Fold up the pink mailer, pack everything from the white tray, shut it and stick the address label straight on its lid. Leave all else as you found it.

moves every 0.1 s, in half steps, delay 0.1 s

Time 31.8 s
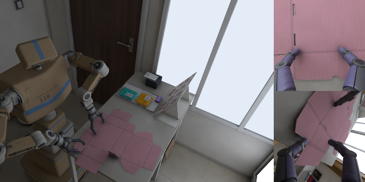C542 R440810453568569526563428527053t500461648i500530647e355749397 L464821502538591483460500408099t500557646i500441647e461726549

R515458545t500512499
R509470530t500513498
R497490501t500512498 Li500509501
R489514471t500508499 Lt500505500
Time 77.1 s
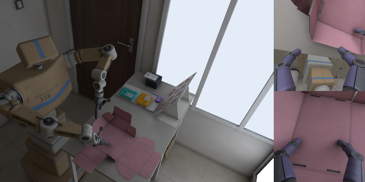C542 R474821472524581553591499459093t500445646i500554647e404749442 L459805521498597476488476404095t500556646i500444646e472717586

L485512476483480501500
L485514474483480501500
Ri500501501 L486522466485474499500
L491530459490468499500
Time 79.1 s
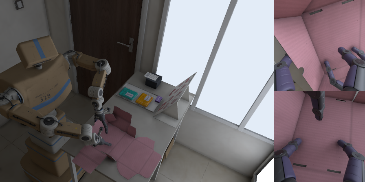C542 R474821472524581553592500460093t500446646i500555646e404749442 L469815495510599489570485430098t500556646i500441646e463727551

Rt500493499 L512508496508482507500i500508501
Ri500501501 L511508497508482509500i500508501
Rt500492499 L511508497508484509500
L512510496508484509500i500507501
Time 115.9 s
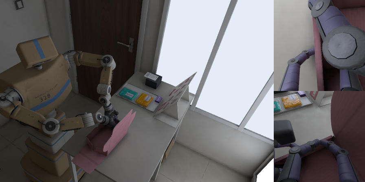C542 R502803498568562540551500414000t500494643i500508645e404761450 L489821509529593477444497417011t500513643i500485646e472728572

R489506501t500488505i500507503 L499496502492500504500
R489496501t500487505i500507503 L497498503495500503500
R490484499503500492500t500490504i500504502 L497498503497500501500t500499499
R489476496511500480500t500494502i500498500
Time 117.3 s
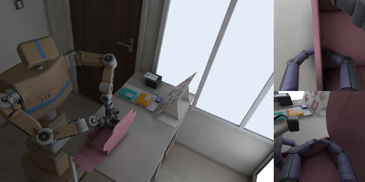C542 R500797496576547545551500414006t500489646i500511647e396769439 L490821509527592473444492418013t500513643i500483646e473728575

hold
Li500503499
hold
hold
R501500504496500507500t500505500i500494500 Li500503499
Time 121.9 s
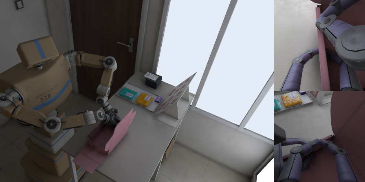C542 R502803500566565539551500414000t500495645i500504645e405758452 L498821506555573459444496417004t500514645i500494646e474734576

Lt500490496i500519490
Lt500491497i500518491
Lt500492497i500517491
R494506500500498500500 L496500499499500497500t500493497i500516492
R491510501500496500500 L496504499
R491516501 L496508499499500497500i500515492
R491522501 L496512499
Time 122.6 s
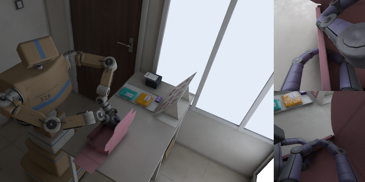C542 R502803500566564540552500415000t500495645i500505645e405759451 L498821506556572459444497417004t500514645i500493646e474735576

R491528501 L496516499t500494498
R491534501 L496520499i500515493
R491538501 L496524499t500493497
R493540502 L496524499
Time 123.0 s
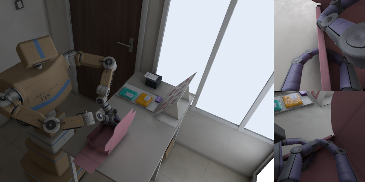C542 R502803500567562540552499415000t500496644i500505645e404760451 L498821506556572459444496417004t500514644i500493645e474735577

R493542502 L496524499
L496524499
hold
R503500499500500500500 L503500499500500500500
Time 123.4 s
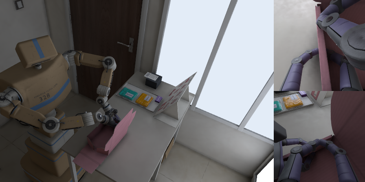C542 R502803500567562541552500414000t500496644i500505645e404760451 L498821506555572458444496417004t500514644i500493645e474735577

hold
hold
hold
hold
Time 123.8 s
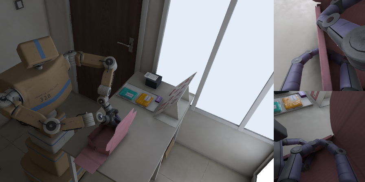C542 R503803499567562541552500414000t500496644i500505646e404760451 L499821505555573458444495418004t500515644i500494645e474735577

L495504503t500493498i500512495
L495506503t500495499i500511496
L493510502i500509497
L492514504t500496499i500508497
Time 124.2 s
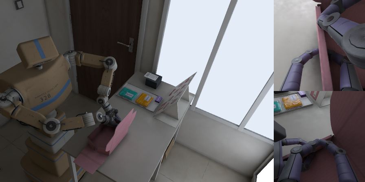C542 R503803499567562540551500414000t500496644i500505646e404760451 L499821505555572458444495417004t500515645i500494645e474735577

L492518504
L491522503t500497499i500507497
L490526505
L490528505
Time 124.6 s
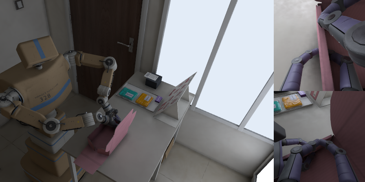C542 R503803499567562540551500414000t500496644i500505646e404760451 L499822505555572458444494417005t500514644i500493645e474735578

hold
Lt500498500
hold
L489528507i500507498
R497502503
R497506503499496504500
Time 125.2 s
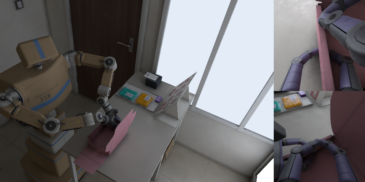C542 R503803499568562540551500414000t500496644i500505646e404760451 L499822505555572457444494417005t500514644i500493645e474736578

R497510501496496507500
R497516501496496505500
R496522501
R496528501
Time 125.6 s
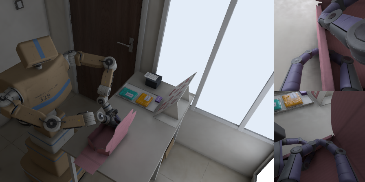C542 R503803499565564541553500415000t500496644i500505646e405758453 L499822505555572457444494417005t500514644i500493646e474736578

R496530501
R496532501
R496534501
hold
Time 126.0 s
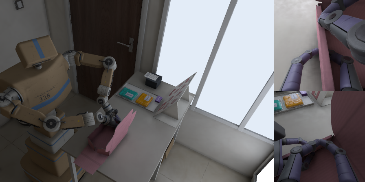C542 R503803499566563542553500415000t500496644i500505646e405758453 L499822505555571457444494417005t500514644i500493646e474736578

hold
L490526505
L492516504t500499500i500503499
R496536501 L493504502t500501500i500499500
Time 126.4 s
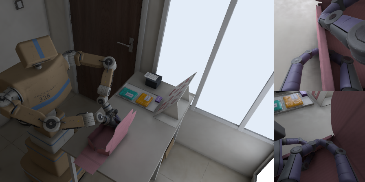C542 R503803499566562542553500415000t500496644i500505646e405759452 L499822505555572457444494418005t500515644i500493646e474736578

L492498504t500502500i500498500
L490494505t500504500i500496500
L489490509t500507501i500489500
L489486509t500507501i500488500
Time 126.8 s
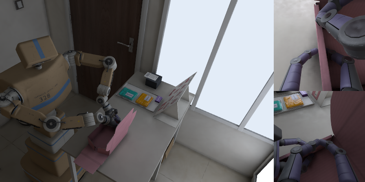C542 R503803500566562542554500416000t500496644i500505646e405759453 L497821506555573458443495418014t500519645i500488646e474735578

L488484511t500502501i500491500
L488484511i500496501
L489482509
L489484507
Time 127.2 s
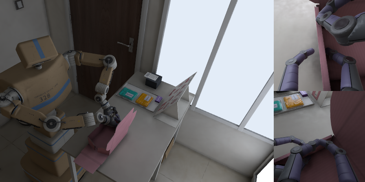C542 R503803500566562542554500416000t500496644i500505646e405759453 L494817508555572458444495418025t500521646i500479647e474732579

Li500501500
hold
L499500502
hold
L497494503501500503500t500496501i500506500
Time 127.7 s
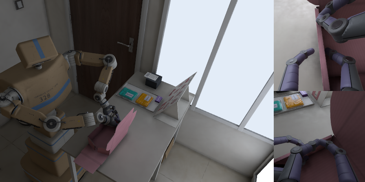C542 R503803500566562542554500416000t500496644i500505646e405759453 L494816509555572458444496417024t500521646i500480647e474732579

L480466508507498511500
R493534496 L463436517510498520500t500495500i500506500
R491534495 L460420520513500525500t500494500i500506500
R491534495 L466422518510502527500t500494500i500506500
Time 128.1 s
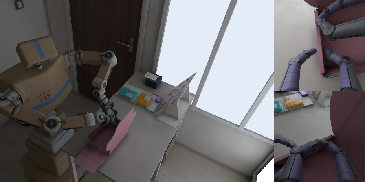C542 R503803500566562542554500416000t500496644i500505646e405759453 L487806512546581463444494417013t500515646i500486647e473721581

R491534495 L481446506505504523500t500494500i500506500
R491534495 L494478494503504518500t500494500i500506500
L502496488t500494500i500506500
L502504488t500498499i500503499
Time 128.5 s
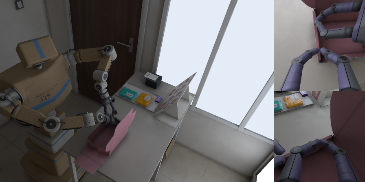C542 R503803499566562542554500416000t500496644i500505646e405759452 L485800512535587464444489418000t500508647i500493647e472717584

R491534495 L500508494t500490495i500515493
L499512497t500479488i500530481
L498514499t500476486i500534477e501506496
L499516502t500483491i500525485e501506496
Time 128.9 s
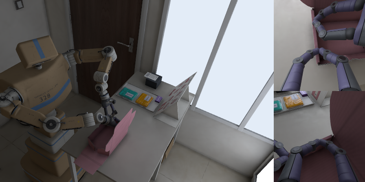C542 R503803499566562542554500416000t500496644i500505646e405759452 L485802511535587464444489418000t500505645i500495646e472718583

L499516502t500491495i500515492
L499522502t500498498i500505498
L499522502t500499499i500501500
L497522501
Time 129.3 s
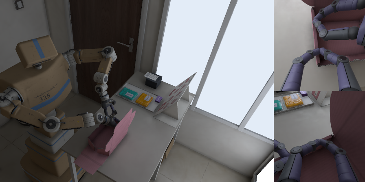C542 R503803499566562542554500416000t500496644i500505646e405759452 L485803511536586463444489418000t500509646i500497644e472719583

hold
Lt500497499i500499502
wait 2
R495518496t500524484i500462471 L496516501t500500499i500495503
R492502493496498505500t500505495i500484489 L496510501t500511500i500484504
R481478481t500482501i500513499 L494500500501500503500t500522500i500471504
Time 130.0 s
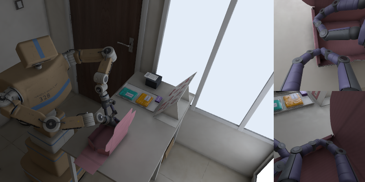C542 R503803499565563542554500416000t500496644i500505646e405758452 L486803511536586464444489418000t500511646i500498643e472719583

R465454467497498501500t500475502i500525501 L491488501t500524500i500467505
R446448446494494498500t500477503e475498424 L493480502500498500500t500516500i500465505
R434462427489490494500e463502410 L494478500502498501500i500473502
R427476416484486492500 L498476493506496502500t500501500i500486500
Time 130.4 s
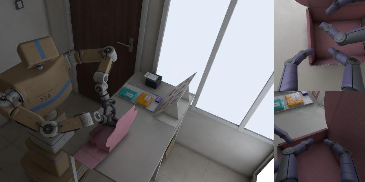C542 R495796490564565541556497417037t500472646i500525646e399759437 L485801511535587464445488418050t500534646i500467647e472716582

R429484415482484492500t500499500 L501478484509496503500t500499500i500501500
R434486415476480490500 L503482472513496506500i500507500
R442488422470476488500 L506488458516496509500t500498500i500508500
R449490426463470485500 L510494444518496510500
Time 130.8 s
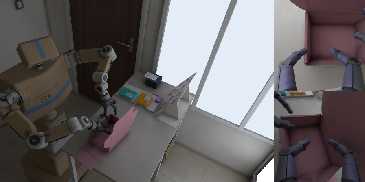C542 R481792472564566538565479427044t500470646i500530647e389760421 L486797506532590472447493415054t500534646i500464647e469713573

R456492429458466482500 L511502434518496508500i500503500
R460492432454462480500 L508514439515496507500
R462492430452460480500 L504528449511498506500t500499500i500502500
R463492435452460480500 L500544468
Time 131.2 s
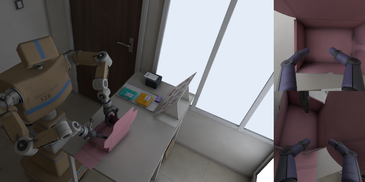C542 R472791457565569533575450456044t500470646i500530647e379756411 L488799493526595484450500414049t500533646i500467647e462717553

R463494435452460480500e452478461 L494556481
R464494437454462480500 L491560489
R465496435454464480500 L491560491
R463508435461468483500 L494552494
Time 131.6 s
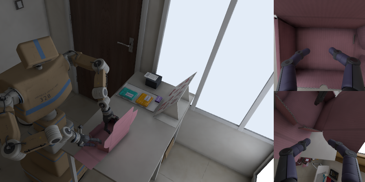C542 R465790442567569527572431499044t500470646i500530647e368752402 L487812488526596486450501414047t500532646i500468647e460725548

R460522432470474488500 L495544496
R458540429482484492500 L496532499
R460554432491494495500 L497524501
R466562444 L499518504500498500500
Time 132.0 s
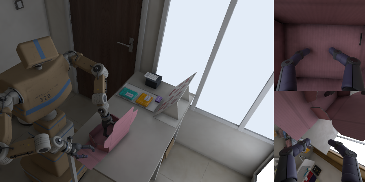C542 R456797427569568525564427523044t500470646i500530647e354755398 L486821487526595485450501414047t500532646i500468647e460731546

R475562460 L499520504
R488554479 L501524504
R497538495 L500526506
R501520503 L500528506t500496500i500507499
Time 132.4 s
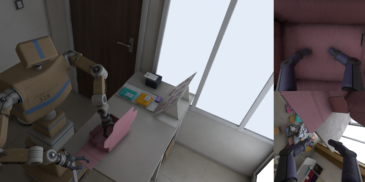C542 R452809419569568525564427524044t500470646i500530647e349759398 L486821487527595485450500413047t500532645i500467646e460731546

Lt500492499i500514498
L500526506502500501500t500486498i500521496
L500526506t500484497i500525495
hold
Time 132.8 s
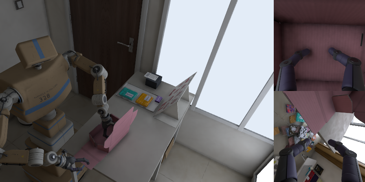C542 R452811419569568525564427523044t500470646i500530647e350760398 L486821486526595484449499414034t500528644i500477644e460732546

Lt500493500i500504500
Lt500508504i500480506
R504494508 Lt500510505i500479506
Lt500510504i500482504
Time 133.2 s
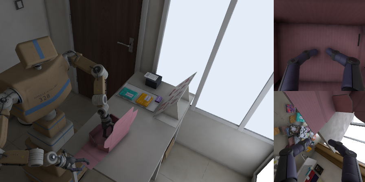C542 R452811419569568524564427523044t500470646i500530647e350760398 L486822486525595482450497414026t500527644i500484643e461732547

Lt500509503i500483503
Lt500509503i500483503
Li500482503
L501524509t500511503i500480503
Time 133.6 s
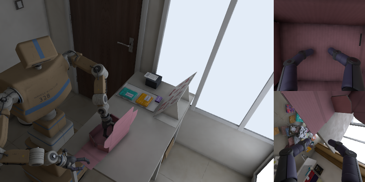C542 R453810420569568525564427523044t500470646i500530647e350760399 L486821486525595483450498414037t500530645i500476644e460732547

R498498506 L501514509i500480503
R497498509500502500500 L501502509t500512503i500480503
R494496517500504500500 L504488518505504497500t500511503i500483503
R490494522500506500500 L508480528503510499500t500509502
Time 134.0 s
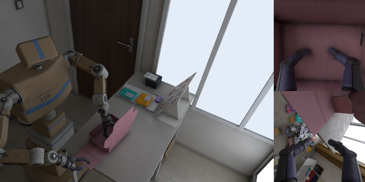C542 R452811421569568524564427523044t500470646i500530647e349760398 L487821487525595485449500414059t500536647i500461647e461730547

R488494523500506500500 L510486533501512498500t500492498i500509499
R488496523500506500500 L509502530500512500500t500474493i500534492
R490496524500506500500 L506518521t500498498i500505499
R490498522500506500500e500498500 L503526511t500500499i500502500
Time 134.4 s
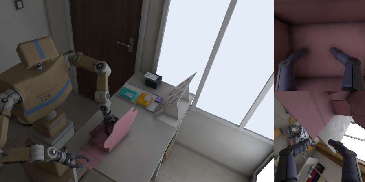C542 R450810425570568521565427520044t500470646i500530647e348761398 L489820493524595483442500418036t500526645i500473645e465729553

R492498518500504500500 L501520504t500509502
R494498513500504500500 L498524506t500509502i500493502
R499500508 L498526506502500501500t500510503i500492503
Lt500511503i500491503
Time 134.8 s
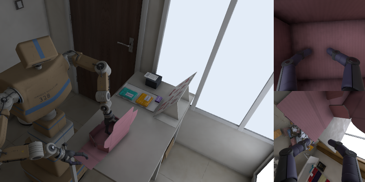C542 R449810428571568518566427517044t500470646i500530647e347761398 L489821493525595482442500418037t500527644i500473644e465730553

Lt500513503i500489503
R499498502 Lt500514504i500488504
R499500502 Lt500515504i500487504
R499518502 Lt500516504i500485504
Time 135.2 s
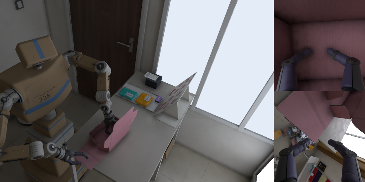C542 R449811428571568518566427517044t500470646i500530647e347761398 L489821493525595482442500418037t500527644i500473645e465730554

R499538502 L499526504t500518504i500484504
R501546504 Lt500519504i500482504
R504542508 Lt500520504i500481504
R507526511 Lt500521504i500479504
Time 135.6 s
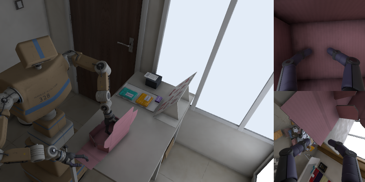C542 R449819429571568519566427517044t500470646i500530647e347765400 L489821493525595482442499418038t500528645i500473645e465730554

R509512516 Lt500522503i500479504
R511504518 Lt500522502i500478503
R511498516 Lt500523502i500477503
R509486511 Li500476503
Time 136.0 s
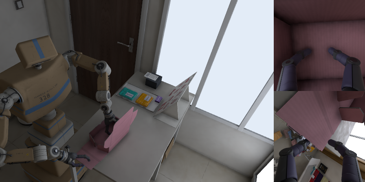C542 R451821432571568519566427517044t500470646i500530647e350767402 L490821493525595482442500418046t500534646i500471646e465730553

R504472508
R507464511 Lt500516501i500476502
R509464516 Lt500513501
R513462519 Lt500510501i500477502
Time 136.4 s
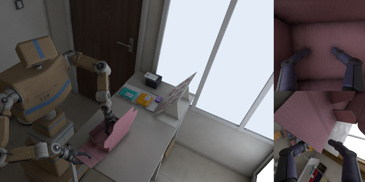C542 R453816433571568518566427517045t500468646i500530647e352765401 L490821493525595482442500418057t500541646i500467646e465730553

R515458524t500502499 Lt500507501
R518460527 Lt500505501
R518466527500498500500 Lt500502501
R519470532496488499500 Lt500501501i500481502
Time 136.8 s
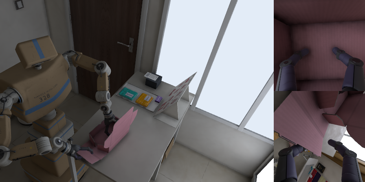C542 R456808438571568519566427518044t500469646i500530647e358763402 L489821493525595482442500418060t500541647i500465646e465730553

R516476533491480495500t500502500 Lt500499501i500482502
R513490530488474492500 Lt500498501
R509504524488472492500 Lt500497501i500484502
R507496523488470492500t500504500 Lt500496500
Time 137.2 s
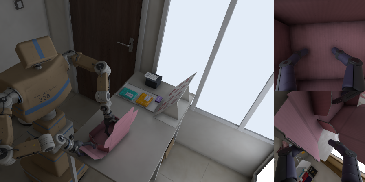C542 R458806443570567525558426534046t500467646i500530647e361762403 L489821492525595482442500418059t500539647i500463647e465730553

R510480527488470492500e511482497 Lt500495500i500486502
R513468532488472492500t500505500e521478501 Lt500495500i500487502
R515466537488472492500t500506499 Lt500494500i500488503
R517476537488472492500t500508499 Lt500493500i500489503
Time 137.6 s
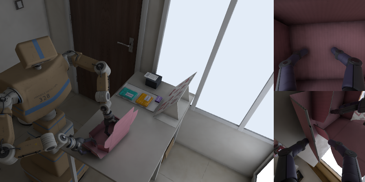C542 R460801449567566534545427552047t500466647i500530647e365759403 L489821492525595482442500418059t500538647i500462647e464730553

R519492538488472492500 Lt500492499i500490502
R519504538485472493500t500508499 Lt500491499i500491502
R518514540484474497500 Lt500490499i500492502
R517522537480478502500t500505499 Lt500490499i500494503
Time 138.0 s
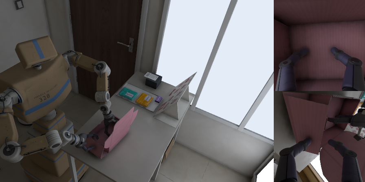C542 R464802457563567540530432567041t500472646i500530647e372758406 L489821492525595482442500418059t500537646i500462647e464730553

R513526530480484504500t500502499 Lt500489499i500495503
R492504497492488497500 Lt500489499i500495503
R468478458509490491500t500499500 Li500495503
R447478425514494490500t500498500 Lt500491499i500495502
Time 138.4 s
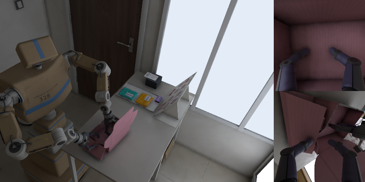C542 R463803456560568542522435573039t500474645i500530647e371757405 L489821492526595483442501418052t500533646i500464647e464729552

R438492414511496493500t500497501 Li500496502
R435506411t500496501 Lt500493499i500497502
R438516414500500500500 Li500498502
R449536430494502504500 Li500499502
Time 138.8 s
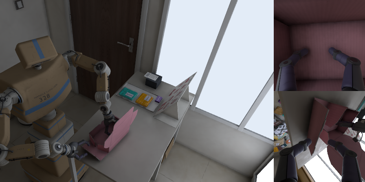C542 R449804437561564546519432570043t500471646i500530647e352757398 L489821492526595483442501418052t500532646i500463647e464730552

R465552453489504509500t500499500e473496493 Lt500495500
R483558475486506510500 Li500500502
R496552494489506509500 Li500501502
R501534504 Lt500495500i500501502
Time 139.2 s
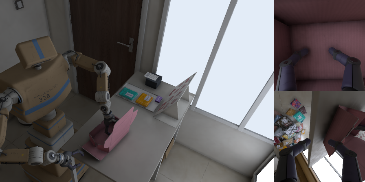C542 R444815430559571538526439575044t500470646i500530647e350757398 L489821492526595483442501419051t500532646i500464647e464730553

Lt500495500i500502502
R499500502497500501500
Lt500495500i500503502
hold
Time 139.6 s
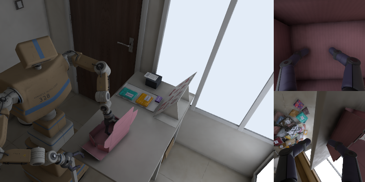C542 R444817430558572537527440575044t500470646i500530647e350758398 L489821492525595482442500419051t500533646i500465647e464730553

Lt500496500i500503502
Li500504502
R502498501
Li500504502
R500500500 Li500505502
hold
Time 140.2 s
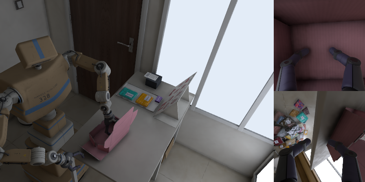C542 R444817430558572537527440575044t500470646i500530647e350758398 L490821493526595483442501419051t500534646i500465647e464730553

Li500505501
Li500505501
R505498510
R513496523 Li500506501
R522492535503498497500
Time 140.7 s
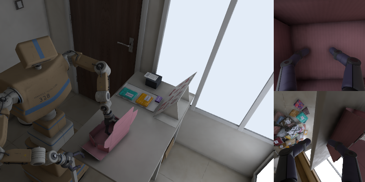C542 R446818432558572537526440575044t500470646i500530647e352759398 L490821493526595482442501419051t500534646i500466647e464730553

R527484540512496489500
R527482540517494487500 Li500506501
R528484543516494489500
R528492541511494491500 Lt500494499
